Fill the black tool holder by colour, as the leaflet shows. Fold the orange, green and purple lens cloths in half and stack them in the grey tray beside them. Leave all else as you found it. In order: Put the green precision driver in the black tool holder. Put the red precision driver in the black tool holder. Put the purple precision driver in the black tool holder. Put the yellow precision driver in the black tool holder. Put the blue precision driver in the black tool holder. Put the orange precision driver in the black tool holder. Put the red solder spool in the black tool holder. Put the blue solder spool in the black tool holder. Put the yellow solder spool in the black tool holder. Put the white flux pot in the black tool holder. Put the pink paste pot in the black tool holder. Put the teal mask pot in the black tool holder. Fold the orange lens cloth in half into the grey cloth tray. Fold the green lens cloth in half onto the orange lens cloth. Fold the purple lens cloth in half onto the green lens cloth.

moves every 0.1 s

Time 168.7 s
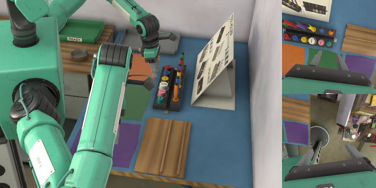C538 R481691459493600499518500402110e467677377 L516749609517598497483500402050e447677680

B505511524
B507517536
L499501504 B509522547
B511526557
B512529565
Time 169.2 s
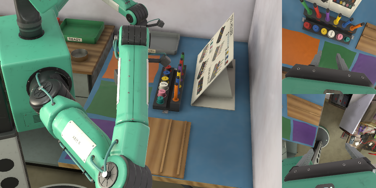C538 R493691485493600498534500406110e490676399 L503749640517598500499500400050e427677696

B513532571
B513534576
B514536579
B514536579
B514535577
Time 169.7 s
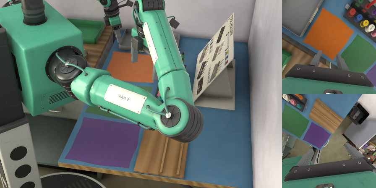C538 R503691533494600496559500419110e524677448 L469749684517598504527500404050e381677716

B513533574
R498499498 B512531568
B511528561
B510524552
B508518542
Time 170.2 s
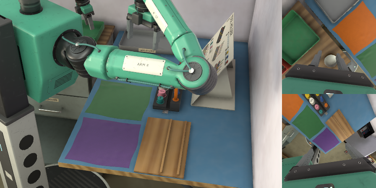C538 R501691573496600495576500434110e541677498 L434749712516598508548499412050e338677724

B506513531
B503508518
hold
hold
hold
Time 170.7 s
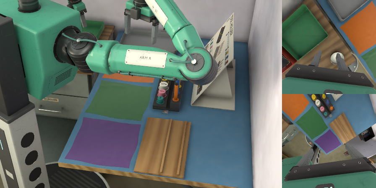C538 R500691580496600495578500438110e544677510 L426749716515598509552500415050e327677724

hold
hold
hold
hold
hold
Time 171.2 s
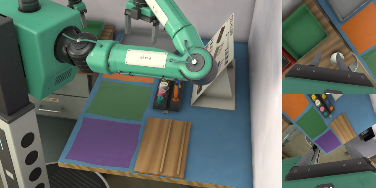C538 R500691580496600495578500438110e544677510 L426749716515598509552500415050e328677724

hold
hold
R500503505500502500500 L501501498500501500500
R501509511500504500494 L504502496500502500500
R503517521500506499500 L508504494500505501500
R504524529500509499495 L511506492500507502500
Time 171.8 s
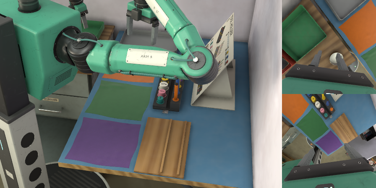C538 R501695585496600495575500434104e545677513 L428750715515599508549500413050e330677724

R505528535501511499500 L513508490500507502500
R506530537501512499494 L514509490499508502500
R505531538501512499500 L514508489499508502500
R505531539501512499495e509504530 L514508489500508502500
R506531539501513499500e507502531 L514508489500508501500
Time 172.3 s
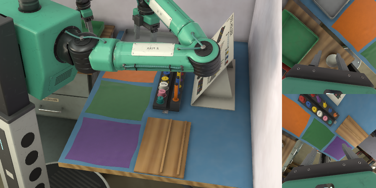C538 R504711605496600496559499419088e550679528 L436755710511599506536501407050e342678727

R506531538501513498495 L514509489500509501500
R505531539501512498500 L514508489500509502500
R506531539501512499495 L514508489500508502500
R506531539501512499500 L514508489499508502500e523502501
R506531539501513499495 L514509489499508502500e525502500
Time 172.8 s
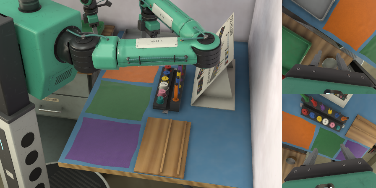C538 R508728626497600497539498408078e553683546 L444760704509600503521501402050e354679728

R506530539501513499500 L514508489500508501500e525503499
R506531539501512499495 L514508489500508501500
R506531539501512498500 L514508490500508502500
R506531540501513498495e498511535 L514508489500508502500
R506530540501513499500e495512535 L514508489500509502500
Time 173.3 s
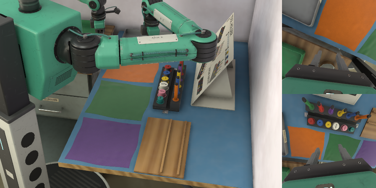C538 R511745647498600498517498401063e552689564 L452765699505600502506502400050e366681727

R506530539501512499495e494512534 L514508489499509502500
R506531539501512499500 L514508489499508502500
R506531539501513499495 L514508489500508501500
R506530539502512498500 L514508490500508501500
R506530537501512498497 L513509490500508501500
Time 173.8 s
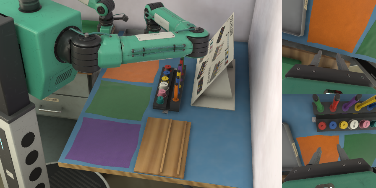C538 R515762668499600499495499400053e548697582 L460770694502600500490501401050e377684726

R505530532501510499500 L511512491500507502500
R504529526501508499500 L509515492500505501500
R503528516501506499500 L506519495500503500500
R501527508 L502523497500502500500e510512498
R500526502 L500525499
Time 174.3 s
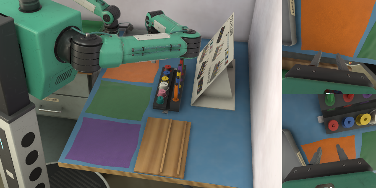C538 R517778680500600499482499402050e543705592 L464779691500600500481500402050e385690724

R500523500 L500522499
R499516499 L499517500
R499510499 L499511500
R499504500 L499504499
L499501499
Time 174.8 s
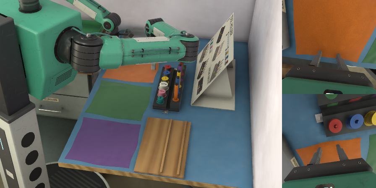C538 R517787680500600500482500402050e542710593 L465788691500600500481500402050e386694723

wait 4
R500499499
hold
R500499499
hold
hold
R499500500 L499500500
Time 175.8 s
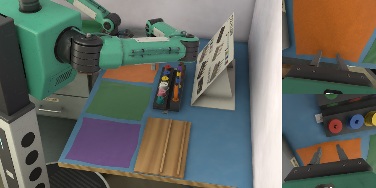C538 R517787680500600500482500402050e542710593 L465788691500600500481500402050e386695723

R499502500 L498502500
R499505501 L498505500
R498506502 L498507500
R498506502 L498507501
R499506501 L498506500
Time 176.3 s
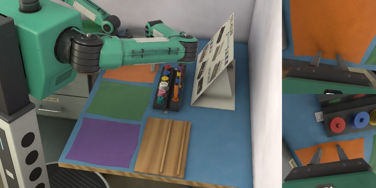C538 R517790681500600500482500402050e541711594 L464791691500600500481500402050e386696723

R500505500 L499505500
R500504499 L500504499
R499503499 L500503499
R499504499 L500504500
hold
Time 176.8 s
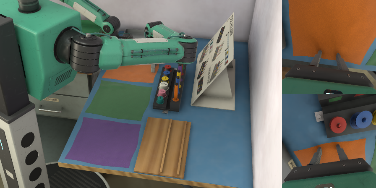C538 R517791681501600501482501402050e541712594 L464792691500600500481500402050e386697723

hold
R499503499499500501495 L500503500500500500495
R499502499 L500502499
R499502498499500500495 L499502499499500500495
R499502498
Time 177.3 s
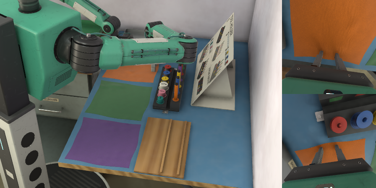C538 R517791681500600500482500402041e541712594 L464792691500600500481500402040e386697723

R499502498499500500497 L499502499500500500497
hold
hold
R499502498500500500495 L499502499499500500495
hold
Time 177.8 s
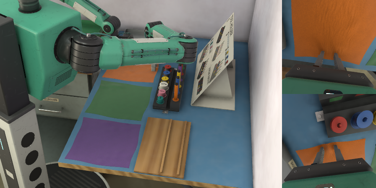C538 R517791681501600501482501402033e541712594 L464792692500600500481500402033e386697723

R499502498499500501497
hold
hold
L499502498500500500500
R500502498500500500495 L499502498500500500495
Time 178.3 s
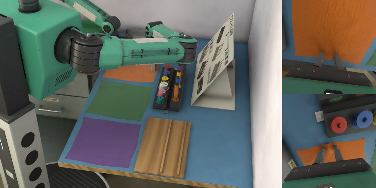C538 R517791681500600500482500402026e541712594 L464792691500600501481500402033e386697723

hold
L499502499499500500497
hold
hold
L499502499500500500500
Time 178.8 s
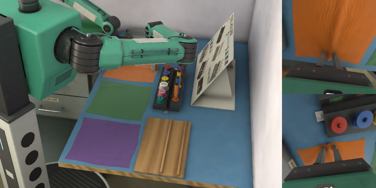C538 R517791681500600501482501402026e541712594 L464792691500600500481500402026e386697723

R499502498499500500495 L499502499500500500495
hold
R499502498499500500497
hold
R500502498500500500495 L499502498500500500495
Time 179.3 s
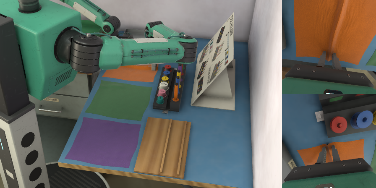C538 R517791681500600500482500402015e541712594 L464792691500600500481500402017e386697723

hold
R500502498499500500497 L499502499499500500497
L499502499
L499502499500500500500
hold
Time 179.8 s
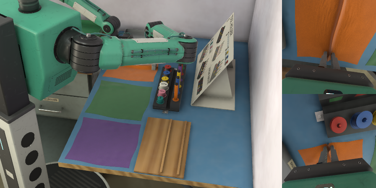C538 R517791681500600500482500402012e541712594 L464792691500600500481500402014e386697723

R500502498500501500496 L499502499500500500495
hold
R499502499500500500497 L499502499500500500497
hold
L499502500500500500497
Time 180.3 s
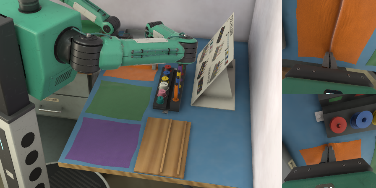C538 R517791681500600500482500402002e541712594 L464792691500600500481500402002e386697723

hold
R500502499500500500497
L499502500500500500504
hold
R499502499499500500504
hold
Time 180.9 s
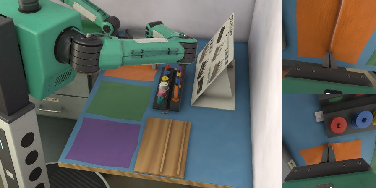C538 R517791681500600500482500402002e541712594 L464792691500600500481500402002e386697723

hold
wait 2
R499499499 L499500500
R500496499 L499497500
R500491499 L499491500
R499485499 L499485499e499489501
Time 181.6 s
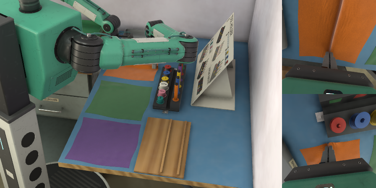C538 R517789681500600500482500402002e541711594 L464790691500600500481500402002e386697723

R499482499 L499482499
R500480499 L499481499
R499479499 L499479499
R499476500 L499476499
R499473499 L499473499
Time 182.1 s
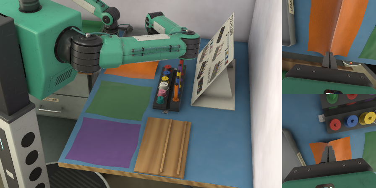C538 R517777681500600500482500402002e542706593 L464779691500600500481500402002e384690724

R500471499e502484501 L499471499
R500470500 L499470500
R500470501 L500470501e497483500
R501471503 L501471503e497485500
R503471505 L502472505e499486499
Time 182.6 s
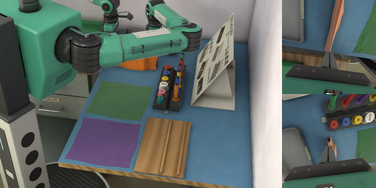C538 R517762682500600500482500402002e544698593 L464763692500600500481500402002e382681724

R504474507 L503474507
R504476508 L503476508
R503482506 L502482506
R501488503 L501488504
R500494501 L501494501
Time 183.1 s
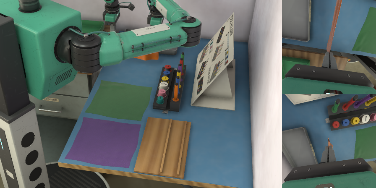C538 R519752685500600500482500402002e543693595 L466754696500600500481500402002e380676724

hold
L499500499
hold
hold
hold
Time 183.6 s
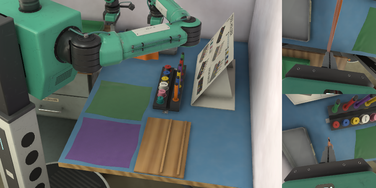C538 R519752685500600500482500402002e543693595 L466754696500600500481500402002e380676724

hold
hold
hold
hold
hold
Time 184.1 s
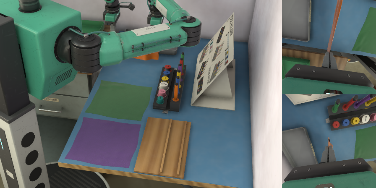C538 R519753685500600500482500402002e543693595 L466754695500600500481500402002e380676724

R502499504502500499500 L500499504501500500500
R504499509503500499500 L503499509502500500500
R508499518505500499500 L507499518505500499500
R512499525507500499500 L511500525507500499500e506497498
R514499530508500498500 L513499530508500498500e509496497
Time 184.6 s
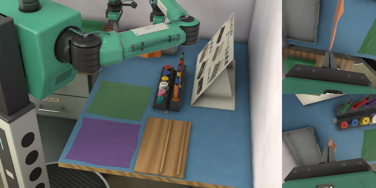C538 R523753694501600508482508402002e541693598 L470754704501600508482508402002e382676723

R514498531509500498500 L514498531509500498500
R515498532509500498500 L514498533509500498500
R515498533509500498500 L514498533509500498500
R515498533510500497500 L514499533510500498500
R515498532510500497500 L514499533510500498500e511500496
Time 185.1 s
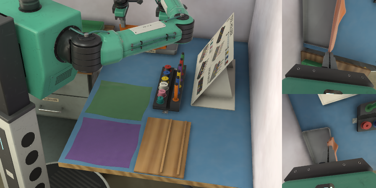C538 R531752712504597524482524405002e537695605 L478754722505597523482524405002e386675722

R515498531509501498500 L513498532509500498500e513498495
R513499531509501498500 L512498532509500498500
R511499530509500498500 L510498531510500498500
R509500528509500498500 L507500529509500499500
R507500527509500498500 L506500527509500499500
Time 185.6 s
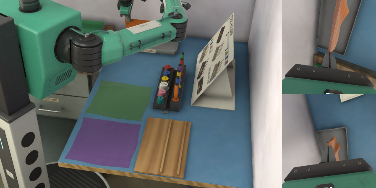C538 R537752728507592538483539409002e531698613 L484754739507592538483539410002e390675720

R506501526509500497500 L505501526509500498500
R505501525509500497500 L504501526509500498500
R504501525509500498500 L503501526508500498500
R505501525509501498500 L504501526508500498500e509503497
R504501524508500498500 L504502525508500499500
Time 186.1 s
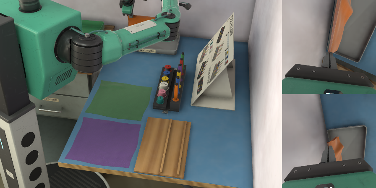C538 R540754743510585552484553416002e525701620 L487755753510585551484552416002e393677720

R504503520507500498500 L503503521507500499500
R503505515506500499500 L502506517506499499500
R502507511504500499500 L501507513505499499500
R501507509503501499500 L501508509504500499500
R501508507503501499500 L500509507503500499500
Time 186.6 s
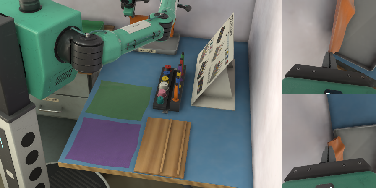C538 R541758751511580558485559421002e517704626 L488759760511580559485560421002e395680719

R500508505503500499500 L500509506502500499500
R501506502 L500506505502500500500
R501503501 L500503502
L499501500501500500500
hold
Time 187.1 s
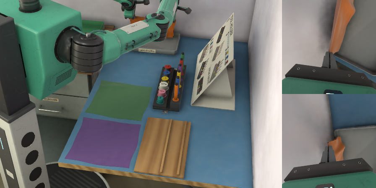C538 R542761753511579560486561422002e514707629 L488762763512579560485561422002e396682719

hold
hold
hold
hold
hold
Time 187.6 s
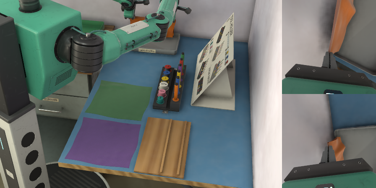C538 R542761753511579560486561422002e514707629 L488762763512579560485561422002e396682719

hold
hold
hold
hold
R499499496 L499500498
R499501495 L499501497
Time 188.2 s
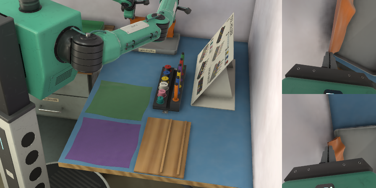C538 R542761752511579560486561422002e514707628 L488762762512579560485561422002e396682719

R499503493 L498503494
R498505491 L498505492
R497506489 L497506490
R498507487 L497507489
R497507485 L496507488499500500500
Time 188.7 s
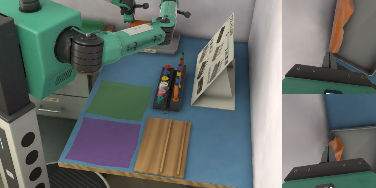C538 R541764748511579560486561422002e519708624 L488766758512579560485561422002e396683719

R497508484 L496508486
R497509484499500500500 L496508485e506502498
R497509484498500500500 L496509485499499501500e505504498
R497510484498500500500 L497510485498499501500e505507498
R496513484 L496513485e505508498
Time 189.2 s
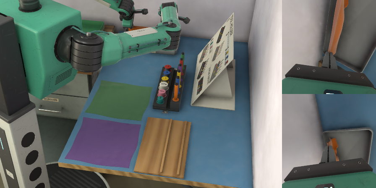C538 R539770741511580558486559421002e526710617 L486771751511581558485559421002e397684719

R497516484498500501500 L496514485498500500500
R497514484498500501500 L497513485498500500500
R496514484498500500500 L496514485498500501500
R496514484498500500500 L496515485498500501500
R497513485498500500500 L496513487
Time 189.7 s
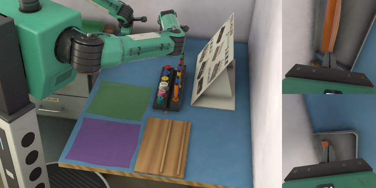C538 R538778733510583556485556419002e530714611 L485779743510583555485556419002e397688719

R497512487 L497512488499500500500
R497511488499500500500 L497511489499500500500
R498510489 L497510489499500500500
R498509491499500500500 L497509490499500500500
R498508491 L497508492
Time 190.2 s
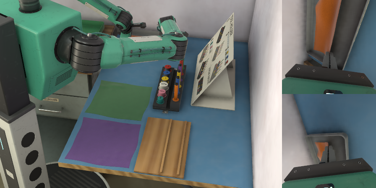C538 R537784728510584554485555418002e532716607 L484785738510584554485555418002e398692718

R498505493 L498506494
R499503495 L498503496
L499501498
hold
L499499499
hold
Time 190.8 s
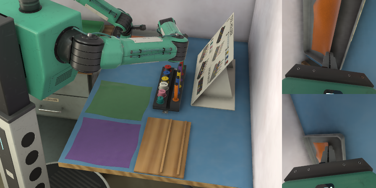C538 R537786726510584554485555418002e533717606 L484787736510584554485555418002e398693718

R499499499499501500516 L499498499500500500516
hold
R499499499500500500500 L499499500
hold
hold
hold
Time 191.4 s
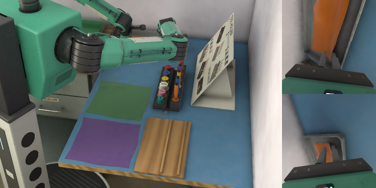C538 R537786726510584553484554417018e532717606 L483787737510584554484555418018e398693718

L499499499
R499498499
R499497498 L499497498
R499495497 L499495497
R498492495 L498492495e503495499
R497489493500500500503 L498489493500500500503
R498485491499500500500 L498485491499500501500
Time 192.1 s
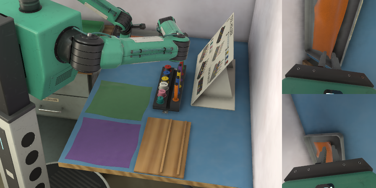C538 R536783725510584553484554417021e534715604 L483784735510584554484555418018e398691718

R498481490498500500505 L497481491497500501508
R497475489496500501500 L497476489495500501500
R496472486494500501505 L496473487495500501505
R495473481493500501500 L495474481494500501500e494486502
R492479474493500501500 L493479474493500501500e496487501
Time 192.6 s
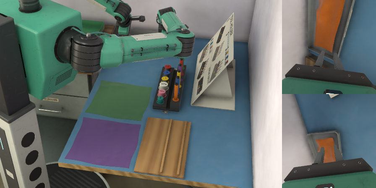C538 R535771718509588546484547413031e538708600 L482772728509588547483547413031e395684720

R490488464494500502500 L490488466493500501500e496491501
R487497456493500502504 L486496457494501502504
R485501451493501502500 L485501452494501502500
R483503449493501502500 L485503450493501501500
R484504448493501501500 L484504450493500502500e505502498
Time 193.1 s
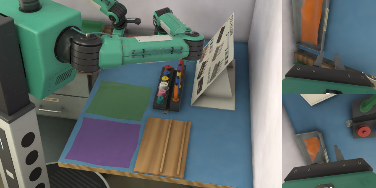C538 R528769695507593536482536409035e546704585 L475770706507593535481536409035e393682720

R484504448493501501504e510496471 L484503450493500502504
R484503448493500502500e509494471 L484503449494501502500
R483503448493500502500 L483504450494501501500
R483504448493501502500 L484504450493501501500
R483504448493501502504 L484503450493500502504
